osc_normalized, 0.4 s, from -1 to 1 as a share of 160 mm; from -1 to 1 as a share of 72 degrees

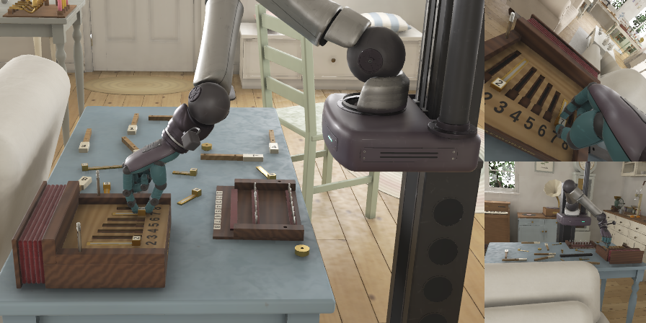R 520 161 849, 6 0 -100, 100 -1 6, 2, tips 15 35 124, 16 59 125, 7 45 63, -10 43 55, -22 41 51. Base. Camera 397 1419 1431, -5 -93 -36, -100 4 2

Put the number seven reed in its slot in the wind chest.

[-0.003, -0.011, 0.083, 0.000, 0.000, 0.000, 0.81, -0.004, -0.057, 0.010, -0.005, 0.072, 0.014, 0.000, 0.000, 0.000, 0.000, 0.000, 0.000, 0.000, 0.000, 0.000, 0.000, 0.000, 0.000]
